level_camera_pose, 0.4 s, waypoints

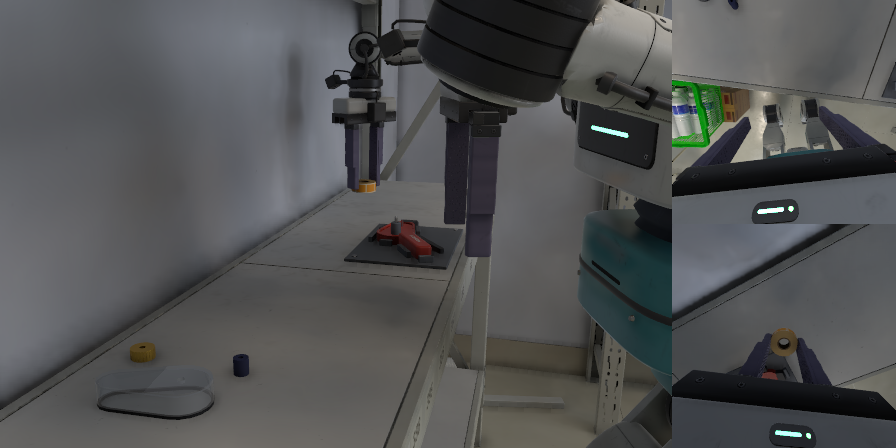R 56 219 1291, 0 100 1, 77 0 64, 46. L 141 168 685, 0 100 0, 1 0 100, 128. Base. Camera 303, 0 23 97, 100 0 0
R514555573500600501577500564046 L535542421500600500501500600128 B500500500

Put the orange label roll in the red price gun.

R525556536500600500577500564037
